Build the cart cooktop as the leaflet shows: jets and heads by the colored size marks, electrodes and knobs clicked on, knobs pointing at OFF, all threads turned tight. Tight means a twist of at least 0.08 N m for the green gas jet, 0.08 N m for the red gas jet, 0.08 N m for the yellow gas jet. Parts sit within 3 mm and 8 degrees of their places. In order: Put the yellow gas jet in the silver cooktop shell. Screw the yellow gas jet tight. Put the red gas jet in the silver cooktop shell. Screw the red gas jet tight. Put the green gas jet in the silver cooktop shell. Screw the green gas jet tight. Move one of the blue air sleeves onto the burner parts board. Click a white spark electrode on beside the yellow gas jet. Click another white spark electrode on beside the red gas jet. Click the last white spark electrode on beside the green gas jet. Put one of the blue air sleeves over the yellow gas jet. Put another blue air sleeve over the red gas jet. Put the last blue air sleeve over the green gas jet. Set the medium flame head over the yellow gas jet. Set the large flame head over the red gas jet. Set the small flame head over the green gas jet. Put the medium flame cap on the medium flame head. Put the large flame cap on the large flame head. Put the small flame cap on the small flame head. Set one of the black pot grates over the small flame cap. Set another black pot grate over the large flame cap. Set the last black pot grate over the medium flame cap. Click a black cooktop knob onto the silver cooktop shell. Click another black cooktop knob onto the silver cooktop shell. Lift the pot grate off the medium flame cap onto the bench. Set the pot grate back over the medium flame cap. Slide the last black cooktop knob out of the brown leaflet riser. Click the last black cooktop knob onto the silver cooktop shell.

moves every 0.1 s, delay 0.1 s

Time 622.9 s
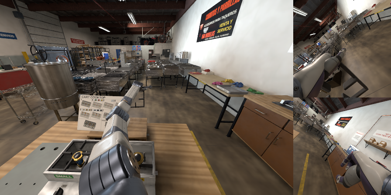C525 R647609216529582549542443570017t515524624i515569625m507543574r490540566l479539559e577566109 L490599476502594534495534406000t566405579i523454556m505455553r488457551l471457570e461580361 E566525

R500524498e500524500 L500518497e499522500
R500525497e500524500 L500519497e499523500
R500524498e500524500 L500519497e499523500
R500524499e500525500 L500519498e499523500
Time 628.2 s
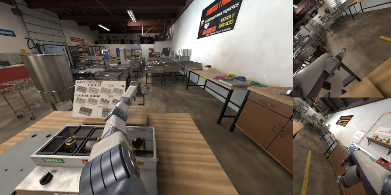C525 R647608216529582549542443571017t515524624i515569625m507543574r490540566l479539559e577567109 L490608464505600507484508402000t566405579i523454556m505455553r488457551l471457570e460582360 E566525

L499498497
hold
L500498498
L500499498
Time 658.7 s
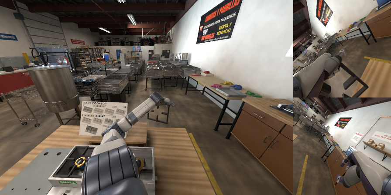C525 R647608216529582549542443571017t515524624i515569625m507543574r490540566l479539559e577566109 L542606418515595526445530422000t567406580i523454557m505456553r488458548l472465551e455602350 E566525

L517505467498510503500e497503498
L517506467498510503500e496503498
L517505467499509503500e498502499
L517505466499509503500e499503499
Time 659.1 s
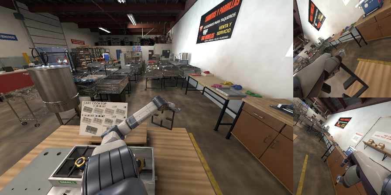C525 R647608216529582549542443571017t515524624i515569625m507543574r490540566l479539559e577566109 L549610405517596522434528430000t567406580i523454557m505456553r488458548l472465551e455605348 E566525

L517505466499509503500e500502500
L517505466499509503500e500502500
L517506466499509502500e501500501
L516506467499510502500e501501501
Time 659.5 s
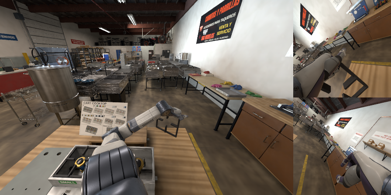C525 R647608216529582549542443571017t515524624i515569625m507543574r490540566l479539559e577566109 L556614391518597518426526438000t567406580i523454557m505456553r488458548l472465551e456607347 E566525

L515507466499510503500e501503500
L513507466499510503500e502503500
L511507467500510503500e499502500
L508507470500511503500e497501500
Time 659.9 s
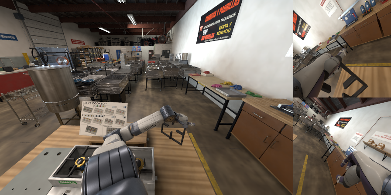C525 R647608216529582549542443571017t515524624i515569625m507543574r490540566l479539559e577566109 L562618379520597514418524447000t567406580i523454557m505456553r488458548l472465551e457609347 E566525

L506507471500512503500e496500500
L505508470500512503500e495500500
L504509470501512503500e495500500
L504509470501512503500e495501500
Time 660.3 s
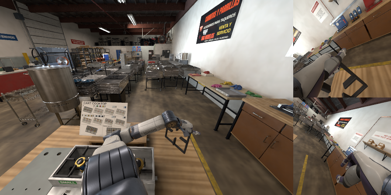C525 R647608216529582549542443570017t515524624i515569625m507543574r490540566l479539559e577566109 L566623365520598509410522463000t567406580i523454557m505456553r488458548l472465551e456610346 E566525

L504509470501512502500e496501500
L503509470500512502500e497499501
L503509470500512503500e499500501
L504508471501512503500e501501502
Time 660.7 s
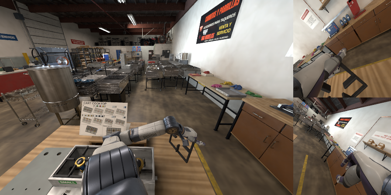C525 R647608216529582549542443570017t515524624i515569625m507543574r490540566l479539559e577566110 L567629353520598504405521479000t567406580i523454557m505456553r488458548l472465551e455610345 E566525

L504508470501512502500e502501502
L504509470501512502500e502501502
L504509470501512502500e503503501
L504509471501512502500e505503501
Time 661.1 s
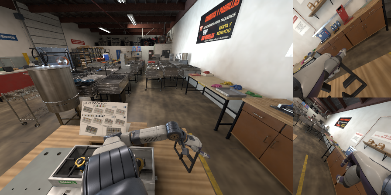C525 R647608216529582549542443571017t515524624i515569625m507543574r490540566l479539559e577566110 L569634340519598500402519495000t567406580i523454557m505456553r488458548l472465551e456611345 E566525

L503509471501512502500e506503501
L503509472501512502500e506505500
L503510475502511502500e506506499
L502511480502509502500e505505499
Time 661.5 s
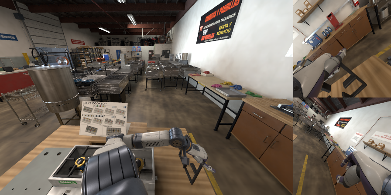C525 R647608216529582549542443570017t515524624i515569625m507543574r490540566l479539559e577566110 L570639329517598496402517512000t567406580i523454557m505456553r488458548l472465551e459613344 E566525

L501513486501506501500e501505497
L500513490501503501500e499506496
L499513494502502501500e498506496
L499514496e497505496
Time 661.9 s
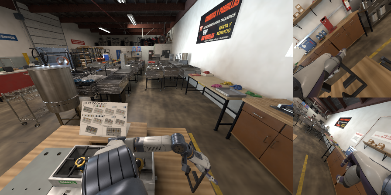C525 R647608216529582549542443570017t515524624i515569625m507543574r490540566l479539559e577566110 L571645323516599494404517521000t567406580i523454557m505456553r488458548l472465551e460616342 E566525

L499514496503502500500e497504496
L499512496e497503497
L500506498503501500500e498503498
L500501499504500500500e499501499
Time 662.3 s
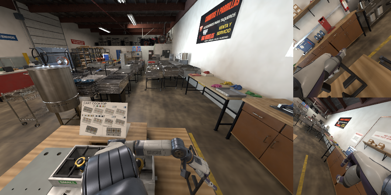C525 R647608216529582549542443570017t515524624i515569625m507543574r490540566l479539559e577566110 L571653321516599494404516523000t567406580i523454557m505456553r488458548l472465551e460618340 E566525

Le499500500
L499496499
hold
hold
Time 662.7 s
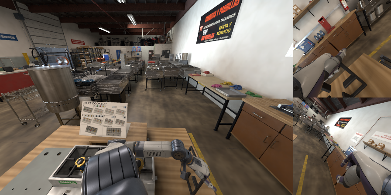C525 R647608216529582549542443570017t515524624i515569625m507543574r490540566l479539559e577566110 L571654321516599496404516523000t567406580i523454557m505456553r488458548l472465551e460618340 E566525

L499496501
L499497502
L499497502503500500500
hold
hold
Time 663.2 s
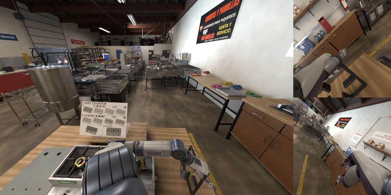C525 R647608216529582549542443570017t515524624i515569625m507543574r490540566l479539559e577566110 L571654321516599496404516523000t567406580i523454557m505456553r488458548l472465551e459618340 E566525

L499497499502500500500
E497501
E481508
E452519
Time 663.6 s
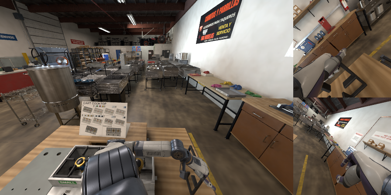C525 R647608217529582549542443571017t515524624i515569625m507543574r490540566l479539559e578566110 L570654322516599496404517523000t567406580i523454557m505456553r488458548l472465551e458618340 E566525

E417533
E386546
E363556
E352561
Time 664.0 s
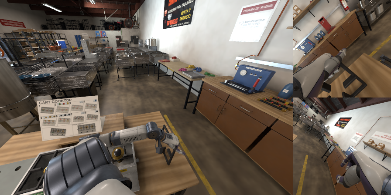C533 R642605268510582556515443581017t515524624i515569625m507543574r490540566l479539559e613563144 L534651341517599502402517489000t567406580i523454557m505456553r488458548l472465551e423615320 E546533

E353560
E367554
E393544
E427530
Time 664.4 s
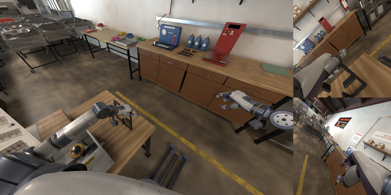C546 R601601338480582554472443577017t515524624i515569625m507543574r490540566l479539559e640558217 L471646345514599510422517440000t567406580i523454557m505456553r488458548l472465551e386610270 E515546

hold
hold
hold
hold
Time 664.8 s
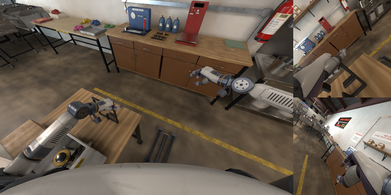C552 R571599361467582547453443567017t515524624i515569625m507543574r490540566l479539559e639556253 L444644336511599513439517423000t567406580i523454557m505456553r488458548l472465551e380608242 E500552

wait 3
L499499497
L497501495
L496503493
L496503494
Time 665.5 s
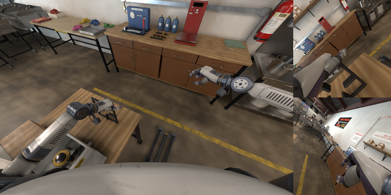C552 R571599362467582547453443567017t515524624i515569625m507543574r490540566l479539559e638556254 L443645335510599513439517423000t567406580i523454557m505456553r488458548l472465551e380608241 E500552

L497504495
L499505498
L502504503500500503500
L505503508499500503500
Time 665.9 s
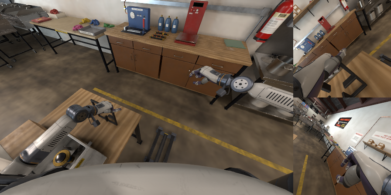C552 R571599362467582547453443567017t515524624i515569625m507543574r490540566l479539559e639556254 L442648334511599513439517423000t567406580i523454557m505456553r488458548l472465551e379607239 E500552

L507504513498500504500
L508505515497500504500
L508506516497500504500
L508507516498500503500l500499498
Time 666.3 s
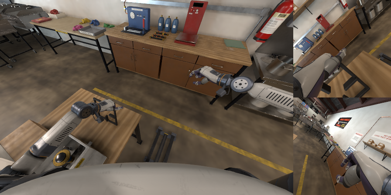C552 R571599362467582547453443567017t515524624i515569625m507543574r490540566l479539559e638556254 L444649339508599510439513422000t567406580i523454556m505456552r488458547l472465551e383611246 E500552

L508508516498500503500
L507509515498500503500
L507510515498500503500
L507510515498500503500l500499499
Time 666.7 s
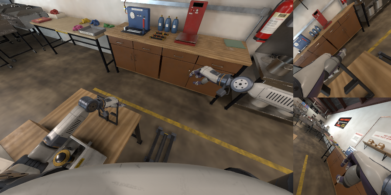C552 R571599362467582547453443567017t515524624i515569625m507543574r490540566l479539559e638556254 L447652344506600506439508421000t567406579i523454556m505456552r488458547l472464549e388614254 E500552

L507511515498500502500
L507512514499500502500
L506512514500500502500l500499499
L506512514500500502500
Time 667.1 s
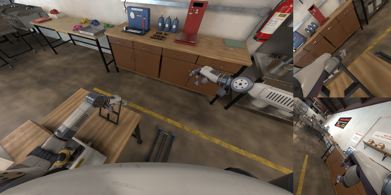C552 R571599362467582547453443567017t515524624i515569625m507543574r490540566l479539559e638556254 L450656351503600500439502421000t567406579i523455556m505456551r488458547l472464549e393616262 E500552

L506513513500500502500
L505513513
L505514512
L505514511
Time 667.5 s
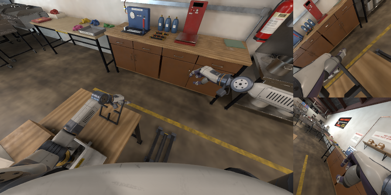C552 R571599362467582547453443567017t515524624i515569625m507543574r490540566l479539559e638556254 L453662356501600496439498421000t567406579i523455556m505456551r488458547l472464549e399617268 E500552

L504514511
L504515511
L504515510
L503516509
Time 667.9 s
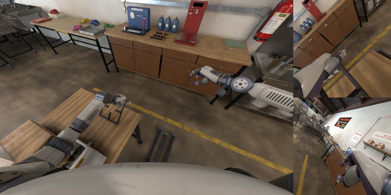C552 R571599362467582547453443567017t515524624i515569625m507543574r490540566l479539559e638556254 L455667360501600496439497421000t567406579i523455556m505457550r488458547l472464549e403619271 E500552

L503516509
L503516508
L503516508
L503516507
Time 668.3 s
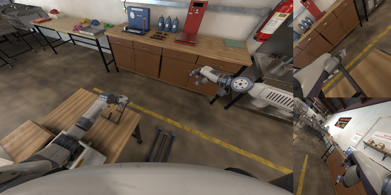C552 R571599362467582547453443567017t515524624i515569625m507543574r490540566l479539559e638556254 L457674364502600496439498421000t567406579i523455557m505457550r488458546l472464549e408620274 E500552

L502517506
L502517505
L501516505
L501515504
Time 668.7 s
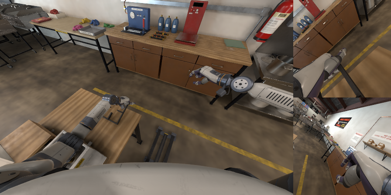C552 R571599362467582547453443567017t515524624i515569625m507543574r490540566l479539559e638556254 L459682367502600496439498421000t567406579i523454557m505457550r488458547l472464549e412620276 E500552

L500512503
L499510502
L500510502
L500509502
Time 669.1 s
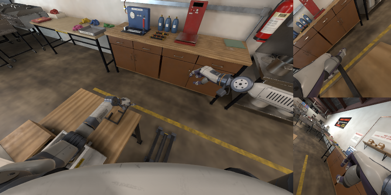C552 R571599362467582547453443567017t515524624i515569625m507543574r490540566l479539559e638556254 L459688368502600496439498421000t567406579i523454557m505457551r488458547l472464550e415621278 E500552

L500505502
Ll500500498
hold
hold
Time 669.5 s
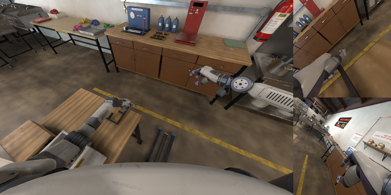C552 R571599362467582547453443567017t515524624i515569625m507543574r490540566l479539559e638556254 L460691369502600497439499421000t567406579i523454557m505457551r488458547l472464549e417621278 E500552

L499501501502499500500t498500501i500499497m500498499r500499499l500499499
L499502501502498500500i500500504m500498510r500500509l499496506
L499501500502496502500t499500501i500497513m500495522r500496520l499492513
L499500500502495503500i500494519m500490528r500493526l499491513
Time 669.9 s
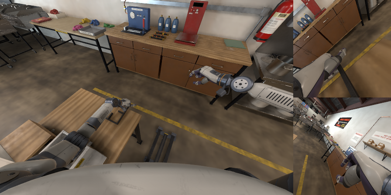C552 R571599362467582547453443567017t515524624i515569625m507543574r490540566l479539559e638556254 L459692369504600497441500419000t567406579i523454557m505457552r488459548l472463551e417622278 E500552

L500499501502494503500t499499501i500491519m500488525r500489522l499490513
L500499501502494502500t498499500i500492513m500493512r500494512l499492508
L500499501502494502500i499492513m500495510r500492512l499491511
L499500501502494502500i499494510m500493511r500493514l499489512
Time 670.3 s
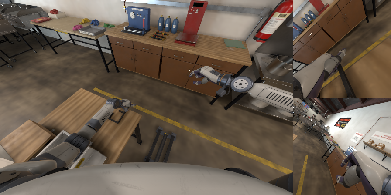C552 R571599362467582547453443567017t515524624i515569625m507543574r490540566l479539559e638556254 L459692369501600499448500415000t565405580i523446579m505446583r488450576l471453568e418623276 E500552

L500500500501495502500i500493511m500489516r500490516l498485515
Li500493509r500491512l498485512
L500501499500499501500i501483513m500482515r499483514l496477511
Lm500485510r499485510l499491505
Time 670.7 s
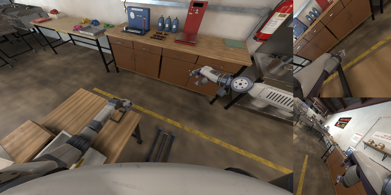C552 R571598362467582547453443567017t515524624i515569625m507543574r490540566l479539559e638556254 L459692370500600500454500411000t564405579i522438593m505436598r488440593l469438585e419624275 E500552

Li500488506m500487507r499488507l500498503
Li500493504m500490504r500492504l501506501
hold
Ll500502500
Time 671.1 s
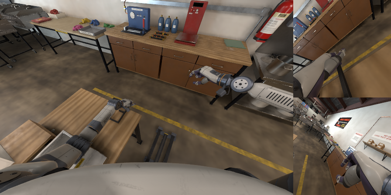C552 R571599362467582547453443567017t515524624i515569625m507543574r490540566l479539559e638556254 L459692370499600500454500411000t564405579i523422603m505420609r487424604l468429591e419624274 E500552

Li500499500
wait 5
L500501500
hold
hold
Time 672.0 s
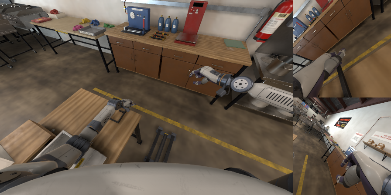C552 R571599362467582547453443567017t515524624i515569625m507543574r490540566l479539559e638556254 L458693370499600500454500411000t564405579i523420605m505416611r487422606l468431591e419624274 E500552

hold
L502499505
L504498510
L506497512
L505495511
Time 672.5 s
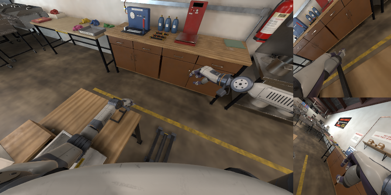C552 R571598362467582547453443567017t515524624i515569625m507543574r490540566l479539559e638556254 L459692372499600500454500411000t564405579i523420605m505416611r487422606l468431591e420624276 E500552

L503487507
L501480502
L500475500
L499473499
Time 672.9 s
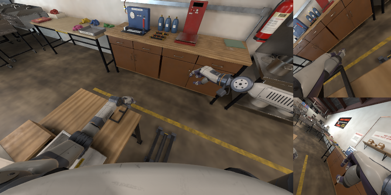C552 R571599362467582547453443567017t515524624i515569625m507543574r490540566l479539559e638556254 L461688374499600500454500411000t564405579i523420605m505416611r487422606l468431591e421623278 E500552

L499472499
L499471498
L498465496
L497459493
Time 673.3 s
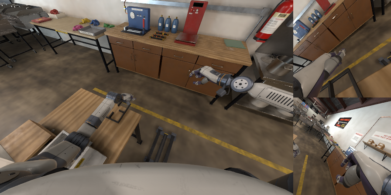C552 R571599362467582547453443567017t515524624i515569625m507543574r490540566l479539559e638556254 L461678374499600500454500411000t564405579i523420605m505416611r487422606l468431591e417622278 E500552

L496454491
L495454491
L495454491
L496458492
